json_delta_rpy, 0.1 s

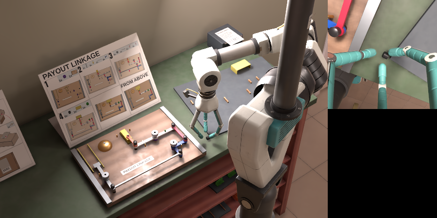R 352 -219 34, 0 0 -100, -34 -94 0, 26, tips 0 -20 200, 17 9 200, -16 9 200. Base. Camera -389 808 1395, 49 -53 -70, -76 -65 -4

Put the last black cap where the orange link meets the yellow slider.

{"arm": {"position": {"x": 0.3, "y": -0.2, "z": -4.1}}}
